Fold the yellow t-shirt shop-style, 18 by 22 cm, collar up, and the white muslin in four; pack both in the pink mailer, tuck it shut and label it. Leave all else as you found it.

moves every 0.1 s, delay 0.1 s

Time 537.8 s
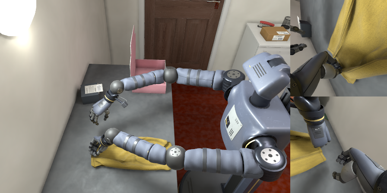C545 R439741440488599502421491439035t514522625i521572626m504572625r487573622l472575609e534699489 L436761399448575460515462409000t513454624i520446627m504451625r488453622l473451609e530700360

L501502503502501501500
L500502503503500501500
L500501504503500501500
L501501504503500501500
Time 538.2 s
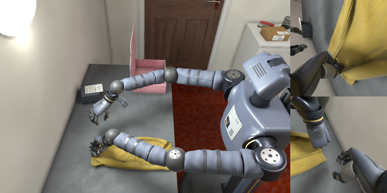C545 R439741440488599502421491439035t514522625i521572626m504572625r487573622l472575609e534699489 L436762400446576463515465408000t513454624i520446627m504451625r488453622l473451609e530701358

L501501504503500502500
hold
hold
L500500500t503488496i500512496m500502499r500497500l499497500
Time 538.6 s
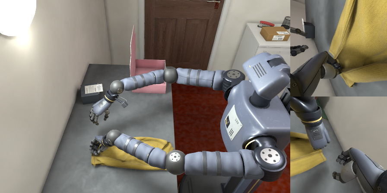C545 R439741440488599502421491439035t514522625i521572626m504572625r487573622l472575609e534699489 L436762402445576465516469406000t513454624i520446627m504451625r488453622l473451609e530702356

Lt502500499i501503498m500496500r500492500l499495500
Lt502509500i500497499m500492501r500489501l499490500
Lt501510500i500495499m500492501r500491500l500491500
Lt502509500i499493498
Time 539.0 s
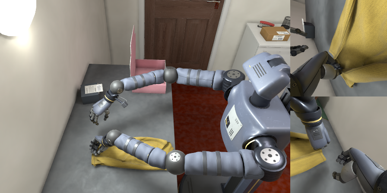C545 R439741441488599502421491439035t514522625i521572626m504572625r487573622l472575609e534699489 L436762402445576465516469406000t513458624i521446627m504447625r488446622l472446609e530702356

Lt501504500i500496499
Li500499500
Lt500502500i500499500m500497499r500497500l500497500
Li500499500
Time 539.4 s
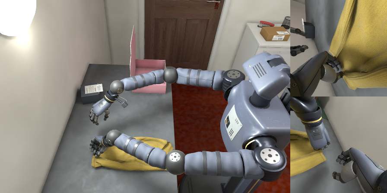C545 R439741440488599502421491439035t514522625i521572626m504572625r487573622l472575609e534699489 L436762402445576465516469406009t515465624i521441625m504442626r488442622l472440609e530702356

Lt500504500i500496500m500495500r500495500l500495500
Ll500496500
hold
Lm500499500
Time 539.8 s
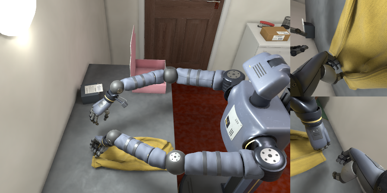C545 R439741440488599502421491439035t514522625i521572626m504572625r487573622l472575609e534699489 L436762402445576465516469406016t515469624i521438625m504438625r488437622l472435609e530702356

Lt500503500i500497500m500497500r500497500l500497500
L500499500
hold
hold
Lt500503500i500498500m500497500r500498500l500498500
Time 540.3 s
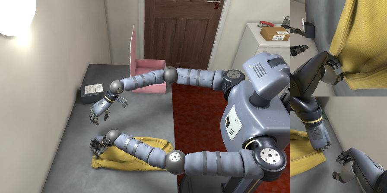C545 R439741440488599502421491439035t514522625i521572626m504572625r487573622l472575609e534699489 L436762402445576465516469406023t515472624i521434625m504434625r488433622l472431609e530702356

L500499500
L499497500501500500500t500504500i500496500m500496500r500497500l500496500
L496487498505499499500m500498500
L494477496508497499500m500498500r500498500e497487489
L495477494510495498500e497488486
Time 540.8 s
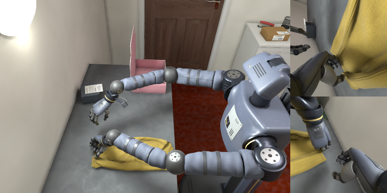C545 R438741441488599502421491439035t514522625i521572626m504572625r487573622l472575609e534699489 L435760402445577468516472405031t515476624i521430625m504430625r488430622l472428609e530701356

L497482493510494497500t500501500i500499500m500499500r500498500l500499500
L498486493509493496500r500499500
L498488493508491496500t500501500m500499500r500499500
L498490493508490496500
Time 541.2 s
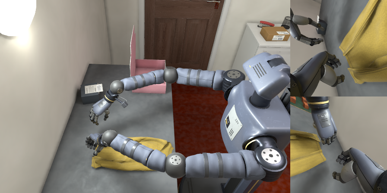C545 R439741440488599502421491439035t514522625i521572626m504572625r487573622l472575609e534699489 L433751399451583474524485404033t515477624i521429625m504429625r488428622l472427609e529697350

L498491492509490496500t500501500i500499500r500499500l500499500
L499491491509490496500
L499492491508489496500
L499493491508488495500
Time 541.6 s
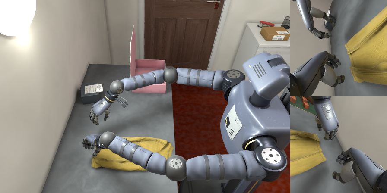C545 R439741441488599502421491439035t514522625i521572626m504572625r487573622l472575609e534699489 L433748396460589479538495408034t515478624i521428625m504428625r487428622l472426609e529696346

L499494491508487495500t500501500
L498494490508486495500
L499495491508486495500
L499496490508486495500
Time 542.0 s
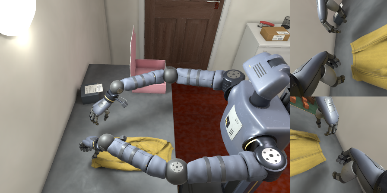C545 R439741441488599502421491439035t514522625i521572626m504572625r487573622l472575609e534699489 L433745392471594484555503417035t515478624i521428625m504428625r487428622l472426609e529695342

L499497490508486495500
L500497490508486495500
L500498490508485495500
L500499490508485495500
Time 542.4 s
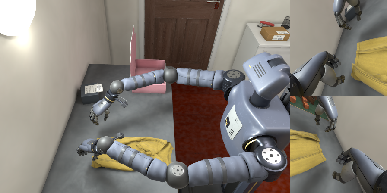C545 R439741440488599502421491439035t514522625i521572626m504572625r487573622l472575609e534699489 L433744388481598490572507431035t515478624i521428625m504428625r487428622l472426609e529694339

L500499491507487495500e501496493
L500500494504492497500
hold
hold
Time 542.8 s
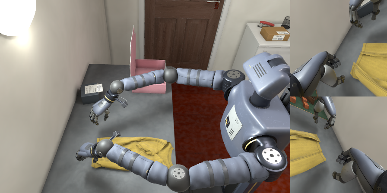C545 R439741440488599502421491439035t514522625i521572626m504572625r487573622l472575609e534699489 L433743384488599497584508446035t515478624i521428625m504428625r487428622l472426609e529693336

hold
R510500495500498500500 L500499498501499499500
R520500491500496500500r500499500l500499500e506498516 L500499496502497499500
R526500489501495499500e509499518 L500499494502496499500
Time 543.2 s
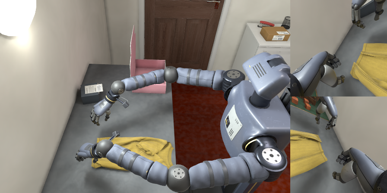C545 R441742439488599502422491438035t514522625i521572626m504572625r487573622l472575609e535699490 L433743384489599498585508448035t515478624i521428625m504428625r487428622l472426609e529693336

R527499488500495499500e508501516 L500500494502496499500
R528501487500495499500 L500500493502496499500
R528502487500495499500 L500500493502496498500
R529502486500495498500 L500499493503496498500
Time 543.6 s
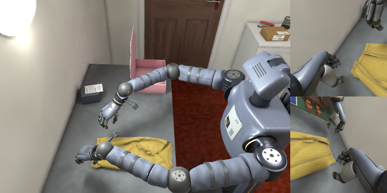C545 R453742434488599501427492432035t514522625i521572626m504572625r487572622l472574609e538699498 L433743381491600501588508453035t515478624i521428625m504428625r487428622l472426609e529693333

R530502486500495498500 L500499493503495499500
R531502486501496498500 L499500492503495499500
R531502485501496498500 L499500492503495499500
R531502485500496498500 L500500493503495499500
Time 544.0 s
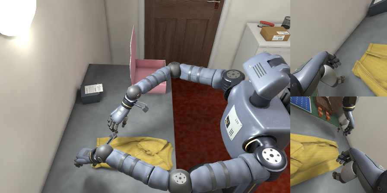C545 R467743428491600502432495427035t514522625i521572626m504572625r487572622l472574609e541700503 L433743378493600505591508460035t515478624i521428625m504428625r487428622l472426609e530693331

R531503485500496498500e504500506 L500500493503496499500
R530504485500496498500e503501504 L500500492503496498500
R529505485500496498500e502502502 L500500492503495498500
R528507485499497497500e502503502 L499500493503495499500
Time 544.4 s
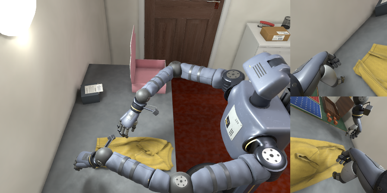C545 R480744421493600501436496423035t514522625i521572626m504572625r487572622l472574609e543701506 L433743375495599509594508467035t515478624i521428625m504428625r487428622l472426609e530694329

R528507485499497497500 L499500494503496500500
R526507486500497497500 L500500494503496499500
R525507486500498497500 L500499493503496499500
R524507487500498497500 L500500494502496499500
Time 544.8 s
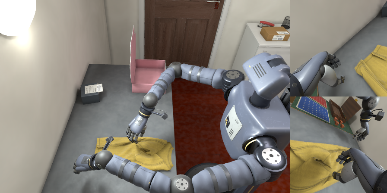C545 R492747415497600501439499421035t514522625i521572626m504572625r487572622l472574609e544702506 L433743373495599513596508474035t515478624i521428625m504428625r487428622l472426609e531694326

R521506489500498498500 L500500495502496500500
R512504493 L500500497
R504501498500500499500
hold
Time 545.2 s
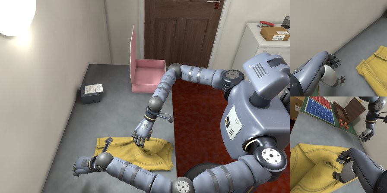C545 R500749411499600501441500420035t514522625i521572626m504572625r487572622l472574609e544704505 L433743371495599515597509478035t515478624i521428625m504428625r487428622l472426609e531694324

hold
R500504498t501501500i500499500r500499500l500499500
R500509496502500501500r500498500l500498500
R500512496t501506499i500497499m500498499
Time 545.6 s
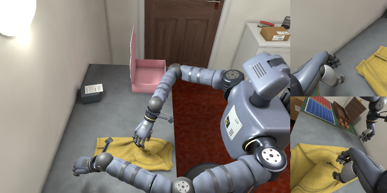C545 R500751411500600501441501420034t515522625i521571626m504572625r487572622l472574609e544705505 L433743371495599515597509478035t515478624i521428625m504428625r487428622l472426609e531694324

R500512496502500501500t500502500i500498500m500498500
R500513497502500500500t500505499i500497500
R500513497502500500500t500508498i500495499m500498500
R500513498502500500500t500499500i500501500m500499500
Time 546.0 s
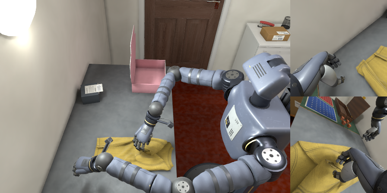C545 R500756409499600504441503420027t515527624i521568625m504570625r487570622l472572609e543707502 L433743371495599515597509478035t515478624i521428625m504428625r487428622l472426609e531694324

R500512499501500499500i500502500
R500511499501500499500
R500510499
R500506500
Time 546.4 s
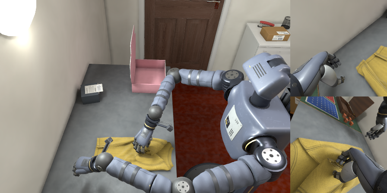C545 R500761409500600506441505420029t515525624i521569625m504569625r487570622l472572609e543709501 L433743371495599515597509478035t515478624i521428625m504428625r487428622l472426609e531694324

R500502500
hold
Rt500502500i500498500m500498500r500497500l500497500
Rt500506499r500494500l500494500
R500500500t501513497i500494499m500497499
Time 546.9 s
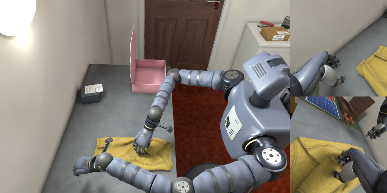C545 R500762409500600506441505420027t515526624i521568625m504568625r487569622l472571609e543710500 L433743371495599515597509478035t515478624i521428625m504428625r487428622l472426609e531694324

Rt501518495i499491498m500495498r500496500l500496500
Rr500497500l500497500
Ri500494499m500496500r500497500l500497500
Rt500504499m500497500r500497500l500497500
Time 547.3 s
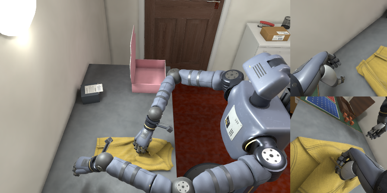C545 R499763409500600506441505420003t516543620i520560623m504563623r487563622l472565609e543710500 L433743371495599515597509478035t515478624i521428625m504428625r487428622l472426609e531694324

Rt500503500i500497499m500497500l500497500
Rt500504499i500496499m500497499r500498500
Rt500504499m500497500r500497500l500498500
Rt500504499i500495499l500498500
Rt500505499m500498500r500498500
Ri500494499m500498500r500498500l500498500
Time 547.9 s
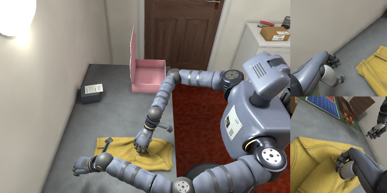C545 R499763409500600506441505420000t516545620i521559624m504559624r487558622l472560609e543710500 L433743371495599515597509478035t515478624i521428625m504428625r487428622l472426609e531694324

Rt500506498i500493498m500498500r500498500l500498500
Rm500498500r500498500l500498500
Rt500507497i499492497m500497499r500498500l500498500
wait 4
R500498499502499499500
R500495497503499498500e493491493
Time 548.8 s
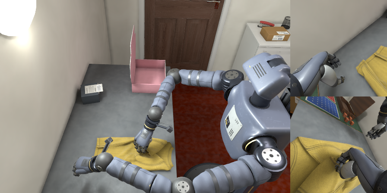C545 R499762409500600506441505420000t516545621i521559625m504556624r487555622l472557609e543710500 L433743371495599515597509478035t515478624i521428625m504428625r487428622l472426609e531694324

R500494496504499497500l500499500
R500494496504498497500
R500496495503498497500
R499497495503498498500
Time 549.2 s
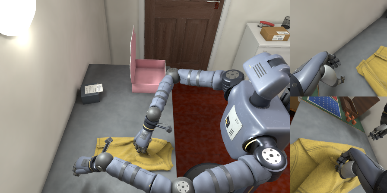C545 R500760408503599512443512419000t516545621i521559625m504556624r487555622l472556609e540707497 L433743371495599515597509478035t515478624i521428625m504428625r487428622l472426609e531694324

R499498494503497498500
R499499493503497498500
R499500492503497498500
R499500492503497498500
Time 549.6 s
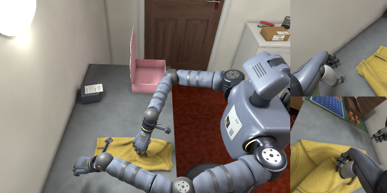C545 R499759405506598516446517417000t516545621i521559624m504556624r487555622l472556609e537705492 L433743371495599515597509478035t515478624i521428625m504428625r487428622l472426609e531694324

R499500492502497499500
R499500492502497499500
R500501493502497499500
R500502494502498499500
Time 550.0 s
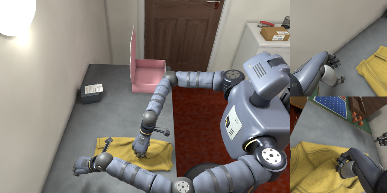C545 R499760402508598521451522416000t516545621i521559624m504556624r487555622l472556609e535705487 L433743371495599515597509478035t515478624i521428625m504428625r487428622l472426609e531694324

R500502495501498499500
R500502495
R500502497501499500500
hold
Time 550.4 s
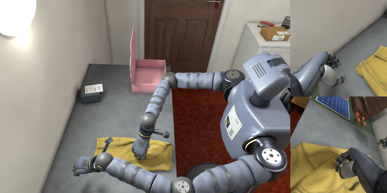C545 R499760399508597523453524415000t516545621i521559624m504556624r487555622l472556609e534705484 L433743371495599515597509478035t515478624i521428625m504428625r487428622l472426609e531694324

R500499500500500500500
hold
hold
hold
hold
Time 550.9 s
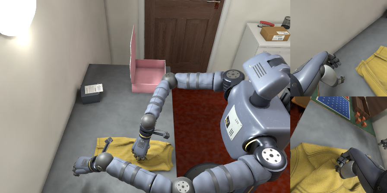C545 R499761399508597523454525415000t516545621i521559624m504556624r487555622l472556609e534705484 L433743371495599515597509478035t515478624i521428625m504428625r487428622l472426609e531694324

R500501500
Rt500506498i500493498m500499500l500501500
Rt500499501i500496500m500501501r500503500l500503500
Rt499489503i500503500m500506501r500508500l500508500
Rt499486503i500505500m500507501r500509500l501508500
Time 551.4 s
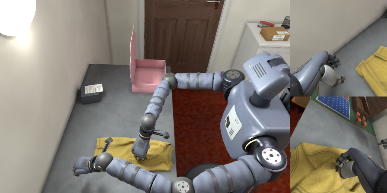C545 R499761399508597523454525415000t516543622i521558625m504557624r487556622l472558609e534705484 L433743371495599515597509478035t515478624i521428625m504428625r487428622l472426609e531694324

Rt499486503r500506500l500506500
Rt500493502i500503501l500503500
Rt500496500i500503500m500503500r500503500l500504500
R500500499i500502500l500503500
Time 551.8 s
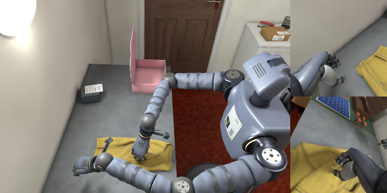C545 R499761399508597523454525415019t515529625i521564625m504563625r487564622l472566609e534705484 L433743371495599515597509478035t515478624i521428625m504428625r487428622l472426609e531694324

Ri500502500
hold
R500496500499500501500t500498500i500502500m500502500r500502500l500502500
R498489500498499501500i500502500
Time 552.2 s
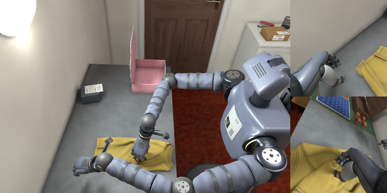C545 R499761399508597523454524415023t515528624i521566625m504566625r487566622l472568609e533705483 L433743371495599515597509478035t515478624i521428625m504428625r487428622l472426609e531694324

R495483501496498502500t500498500i500502500m500503500r500502500l500502500
R492481502495496503500
R488484505494494503500m500501500
R483490509495491503500
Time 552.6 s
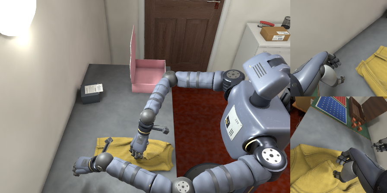C545 R496754399504598517457517411027t515526624i521568625m504569625r487569622l472570609e534703486 L433743371495599515597509478035t515478624i521428625m504428625r487428622l472426609e531694324

R480494514496488503500
R478496517496486503500
R478498519496485502500
R479499519497485502500
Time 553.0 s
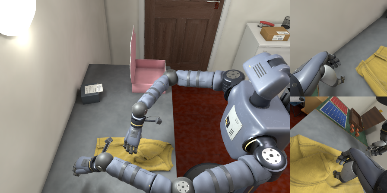C545 R486751405497599511474509404027t515526624i521568625m504569625r487569622l472570609e535704490 L433743371495599515597509478035t515478624i521428625m504428625r487428622l472426609e531694324

R481499517498486502500
R482502515499487502500
R484505514499487502500
R486507514499488502500e497500494
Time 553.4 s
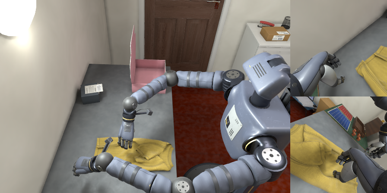C545 R478752412493600506494506400027t515526624i521568625m504569625r487569622l472570609e536705489 L433743371495599515597509478035t515478624i521428625m504428625r487428622l472426609e531694324

R487508514500488502500
R487509513500489502500
R491508509500492501500
R496504505500496501500
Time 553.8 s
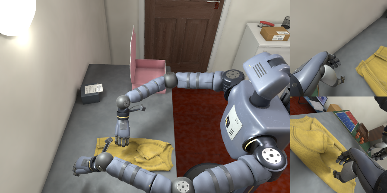C545 R472755418490599504511505401027t515526624i521568625m504569625r487569622l472570609e535706486 L433743371495599515597509478035t515478624i521428625m504428625r487428622l472426609e531694324

hold
hold
hold
R502503500501500500500
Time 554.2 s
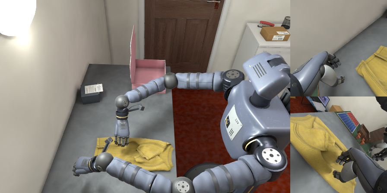C545 R471756419489599504513505401027t515526624i521568625m504569625r487569622l472570609e534706485 L433743371495599515597509478035t515478624i521428625m504428625r487428622l472426609e531694324

R504506500502500500500
R504509501503500500500
R504509501
R504509501501500500500
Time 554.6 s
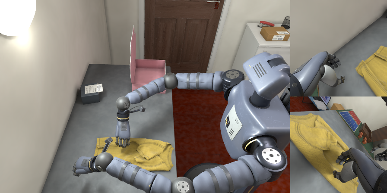C545 R473759419489599507513508401027t515526624i521568625m504569625r487569622l472570609e535707485 L433743371495599515597509478035t515478624i521428625m504428625r487428622l472426609e531694324

R503510501
R502510501
R501508501
R500504501
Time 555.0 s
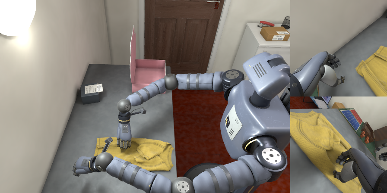C545 R474763419489599507513509401027t515526624i521568625m504569625r487569622l472570609e535709486 L433743371495599515597509478035t515478624i521428625m504428625r487428622l472426609e531694324

R500501500
hold
Rt500502500i500498500m500497500r500497500l500498500
Rt501506499i500497500m500499500r500495500l500495500
R500500500t501513497i500494498m500497499r500495500l500495500
Rt502518495i500491498m500496499r500496500l500496500
